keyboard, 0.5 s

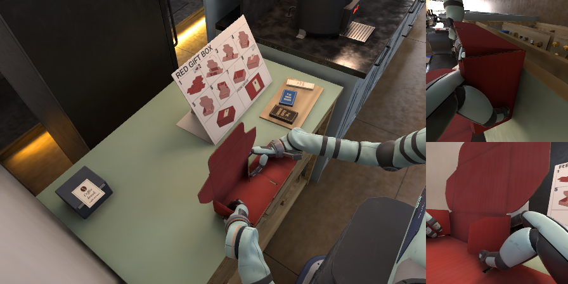R 51 836 540, -57 50 -65, -80 -52 29, 27, tips 19 21 104, 18 61 105, 4 61 105. L -20 830 384, -58 73 37, -59 -6 -81, 24, tips 13 -29 103, 18 -68 105, 4 -64 105. Base. Camera 853, -6 78 62, 100 7 0

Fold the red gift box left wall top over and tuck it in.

R> z6 L> f1 s1 z20 thumb -1 19 1 index 0 -11 0 middle 0 -11 0
